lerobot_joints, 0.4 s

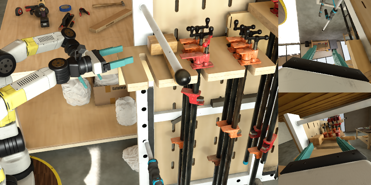R joints -6 -5 28 96 91 -20 81, 625 52 1548, 97 24 1, 24 -97 3, 94. L joints 107 -4 70 96 55 96 51, 495 215 1335, 35 -80 -48, 91 19 36, 66. Camera 451 -1191 2256, 15 80 -58, 98 -19 -2
{"right_j1.pos": -5.7, "right_j2.pos": -4.6, "right_j3.pos": 28.2, "right_j4.pos": 95.9, "right_j5.pos": 91.2, "right_j6.pos": -19.9, "right_j7.pos": 81.0, "right_grip.pos": 85, "left_j1.pos": 106.8, "left_j2.pos": -3.8, "left_j3.pos": 70.1, "left_j4.pos": 95.5, "left_j5.pos": 55.5, "left_j6.pos": 95.7, "left_j7.pos": 51.0, "left_grip.pos": 60}

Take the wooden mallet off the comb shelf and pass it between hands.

{"right_j1.pos": -19.6, "right_j2.pos": 15.3, "right_j3.pos": 38.0, "right_j4.pos": 75.0, "right_j5.pos": 89.5, "right_j6.pos": -54.2, "right_j7.pos": 75.9, "right_grip.pos": 85, "left_j1.pos": 105.6, "left_j2.pos": -6.3, "left_j3.pos": 68.6, "left_j4.pos": 95.4, "left_j5.pos": 56.3, "left_j6.pos": 95.5, "left_j7.pos": 45.3, "left_grip.pos": 60}
